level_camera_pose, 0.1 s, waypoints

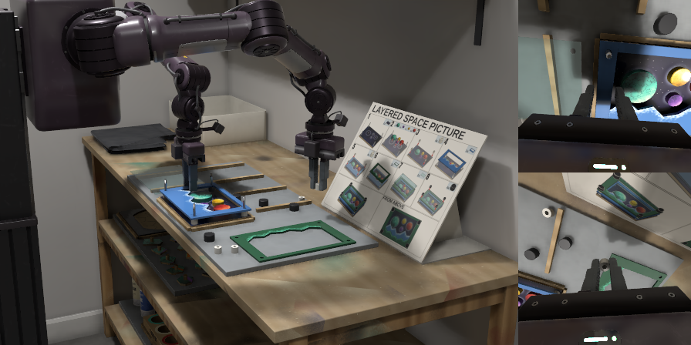R 142 508 1620, 0 100 0, 80 0 -59, 15. L -183 559 1782, 0 100 0, 43 0 -90, 33. Base. Camera 609, 0 28 96, 100 0 0
R536627655500600500580500441015 L454640696500600500543500410033 B500500500

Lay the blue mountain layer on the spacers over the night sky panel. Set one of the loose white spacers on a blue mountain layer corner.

R535627655500600500581500442000 L454633694500600500543500410026
